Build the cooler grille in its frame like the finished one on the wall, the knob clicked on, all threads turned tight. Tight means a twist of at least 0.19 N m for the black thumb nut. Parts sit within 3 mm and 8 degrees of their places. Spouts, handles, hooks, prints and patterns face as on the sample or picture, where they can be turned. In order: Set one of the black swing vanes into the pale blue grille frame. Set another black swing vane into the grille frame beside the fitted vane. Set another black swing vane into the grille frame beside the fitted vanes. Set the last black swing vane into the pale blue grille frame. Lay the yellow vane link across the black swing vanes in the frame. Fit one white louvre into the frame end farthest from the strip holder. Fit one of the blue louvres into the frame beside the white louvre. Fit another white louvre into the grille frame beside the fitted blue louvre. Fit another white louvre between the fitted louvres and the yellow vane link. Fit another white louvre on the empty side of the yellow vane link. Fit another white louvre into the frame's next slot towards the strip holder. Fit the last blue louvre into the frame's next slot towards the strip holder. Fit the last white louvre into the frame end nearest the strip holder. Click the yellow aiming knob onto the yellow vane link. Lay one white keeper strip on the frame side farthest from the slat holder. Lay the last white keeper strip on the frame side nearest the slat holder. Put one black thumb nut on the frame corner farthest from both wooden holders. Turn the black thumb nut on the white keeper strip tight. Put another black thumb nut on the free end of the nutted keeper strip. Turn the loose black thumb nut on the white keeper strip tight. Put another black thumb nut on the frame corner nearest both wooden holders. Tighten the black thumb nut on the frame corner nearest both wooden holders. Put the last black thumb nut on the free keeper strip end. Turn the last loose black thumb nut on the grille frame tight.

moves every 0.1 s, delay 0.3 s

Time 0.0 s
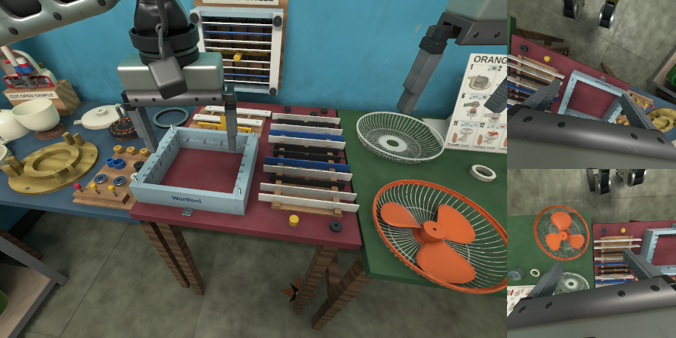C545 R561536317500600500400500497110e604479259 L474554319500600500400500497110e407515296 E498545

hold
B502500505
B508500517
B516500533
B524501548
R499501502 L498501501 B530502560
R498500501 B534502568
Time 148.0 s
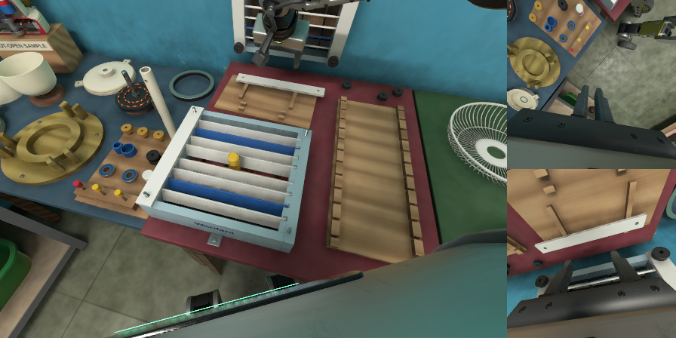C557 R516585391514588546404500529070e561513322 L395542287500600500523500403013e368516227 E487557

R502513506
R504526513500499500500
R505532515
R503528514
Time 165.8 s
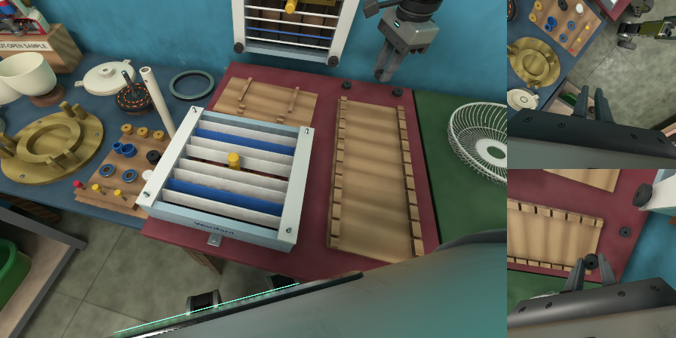C557 R571582370500600500479500598026e599513305 L395542287500600500523500403013e368515227 E487557

R455500473499481501500e491493506
R456500473499481500500
R456499473500481500500
R455499474500481500500
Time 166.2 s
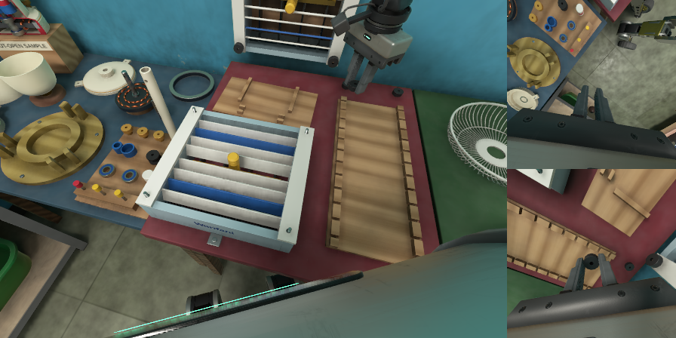C557 R552581359500600501453499588026e598512305 L395542287500600500523500403013e368515227 E487557

R456499474500481500500
R456500473500481501500
R456500473500481501500e474493513
R456500473499482500500
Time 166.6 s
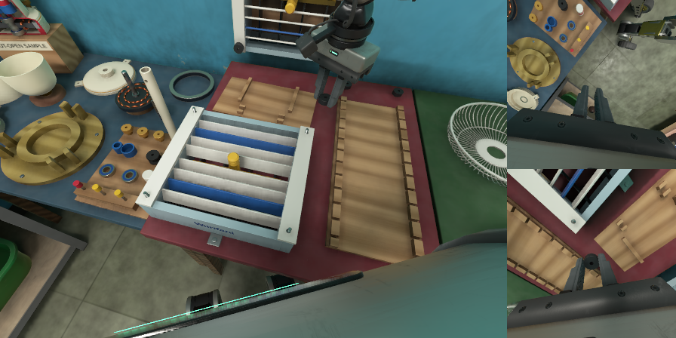C557 R533581348500600500430500572026e592510309 L395542287500600500523500403013e368516227 E487557

R456499474499482500500
R456499473500481500500
R456499473500481501500
R455499474500481501500
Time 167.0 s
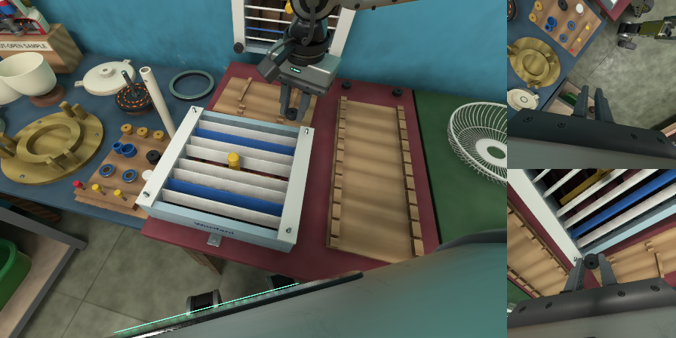C557 R515581336500600500413500550026e581507315 L395542287500600500523500403013e368516227 E487557

R456500474500481500500e458498508
R456500473500481500500e456497505
R456499473500481500500
R456499474500481500500
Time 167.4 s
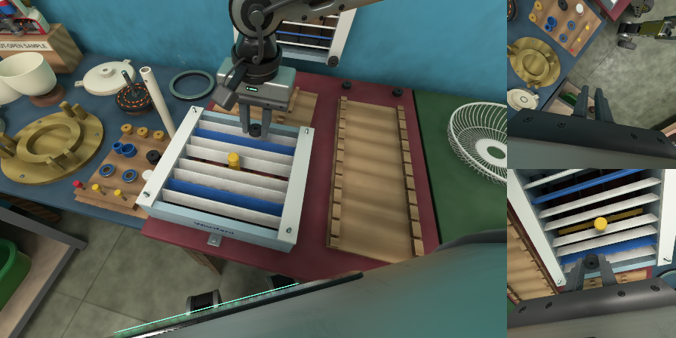C557 R496581325500600500403500524026e565507320 L395542287500600500523500403013e368515227 E487557

R456499474500481501500
R456500473500482501500
R456500473500482500500
R457500474500482500500
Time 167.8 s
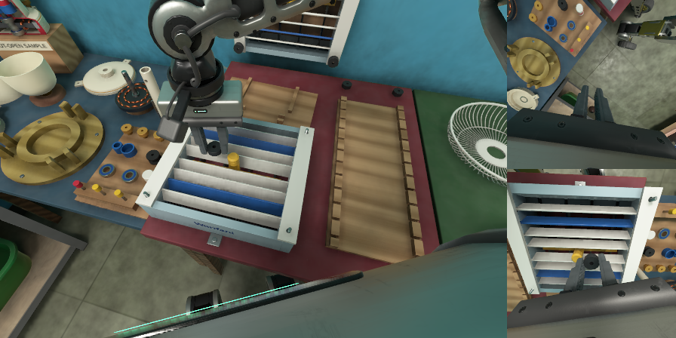C557 R477580314501600500400501496026e546507322 L395542287500600500523500403013e368515227 E487557

R460501476500483501500
R470505482500487501500
R481508489500491501500
R491508495
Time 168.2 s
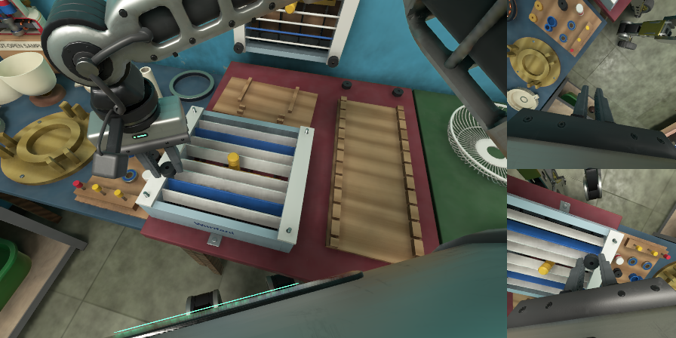C557 R458580302500600500405500469026e527509318 L395542287500600500523500403013e368515227 E487557

R497506498500499500500
R500503500
hold
hold
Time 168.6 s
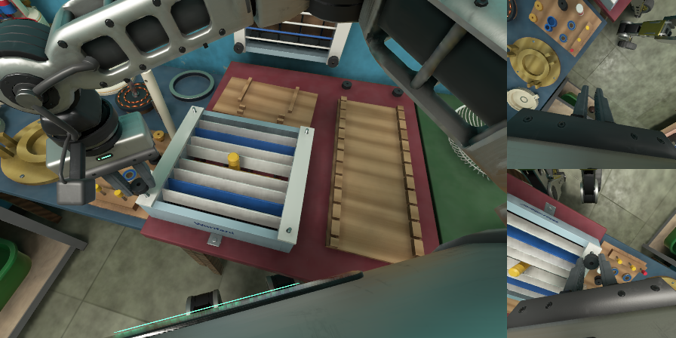C557 R449583297500600500410500456026e517512315 L395542287500600500523500403013e368515227 E487557

hold
R500503500
R500506500
R500507500e498500499
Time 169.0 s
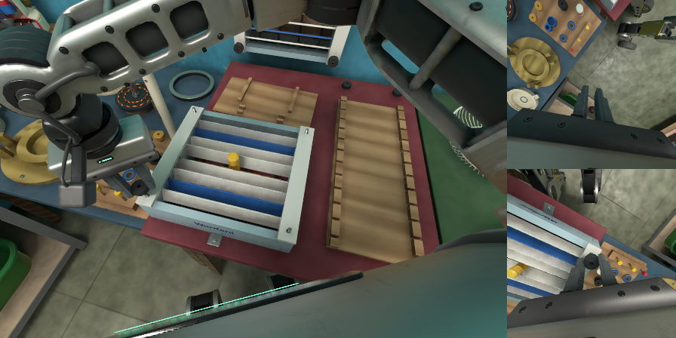C557 R449584297500600500410500456026e517513315 L395542287500600500523500403013e368516227 E487557

R500507500
R500507500
R500506500500503500500
R500503500500522500500
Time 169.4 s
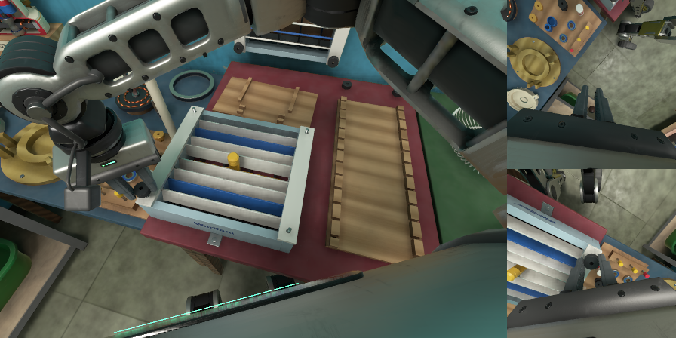C557 R449586297500600500410500456026e517513315 L395542287500600500523500403013e368515227 E487557

R500502501500543500500
R500502501500553500500
R500502501500555500500
R500502501500556500500
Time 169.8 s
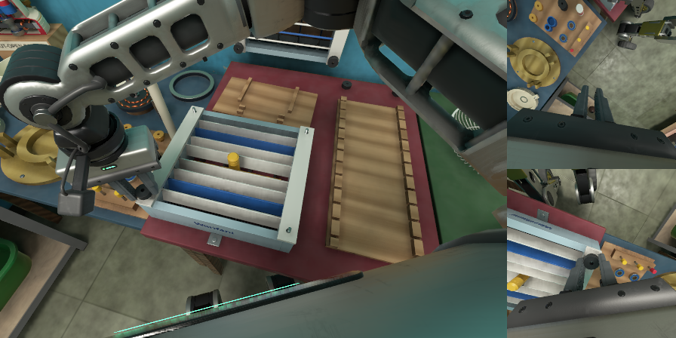C557 R449588297500600500403500475026e516513315 L395542287500600500523500403013e368516227 E487557

R500502501500556500500e498491497
R500502501500556500500
R501502501500556500500
R501502501500556500500
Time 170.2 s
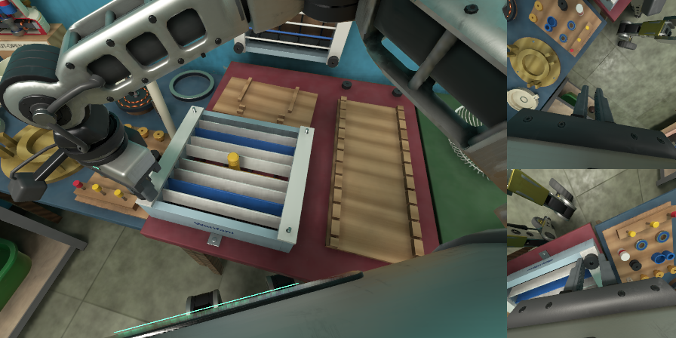C557 R449588297500600500415500552026e516511314 L395542287500600500523500403013e368516227 E487557

R501503501500556500500
R501503501500556500500
R501503501500556500500
R501503500500556500500
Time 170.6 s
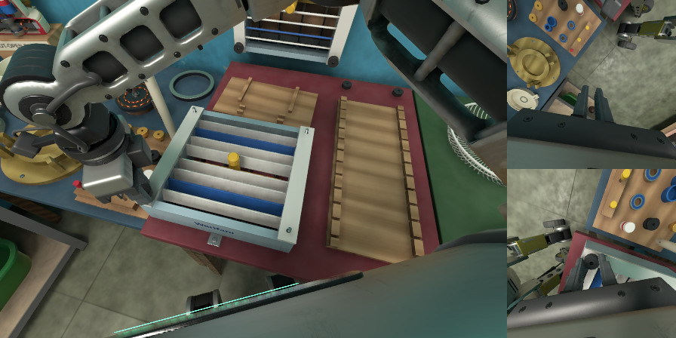C557 R449588297500600500478500598026e515508313 L395542287500600500523500403013e368516227 E487557

R501503500500556500500e495488493
R501503500500556500500
R501503500500556500500
R501503500500556500500e497494496
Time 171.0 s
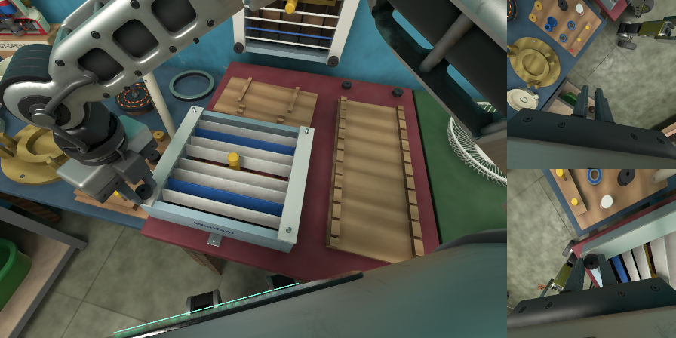C557 R449588297500600500555500583026e514504311 L395542287500600500523500403013e368515227 E487557

R501503500500556500500e498499499
R501503500500556500500e500502501
R501503500500555500500e499502500
R500503500500555500500
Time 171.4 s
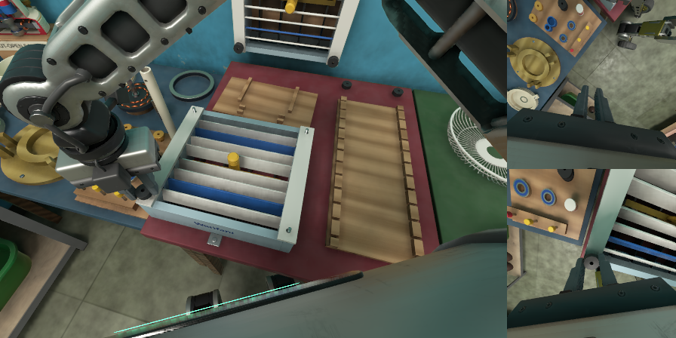C557 R449588297500600500598500518026e512500308 L395542287500600500523500403013e368516227 E487557

R500503500500556500500
R500503500500556500500
R500503500500552500500
R500503500500534500500
